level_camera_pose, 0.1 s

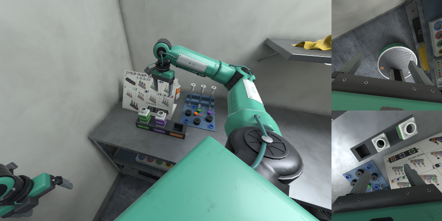R -14 351 518, -1 100 0, -85 0 53, 82. L -422 514 65, 0 100 0, 77 0 64, 110. Base. Head -40 44. Camera 634, 0 70 72, 100 0 0
R496588380499600500415500553082 L394629266500600500577500564110 B500500500 E500500

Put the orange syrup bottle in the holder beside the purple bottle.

R501584394500600500437500577082
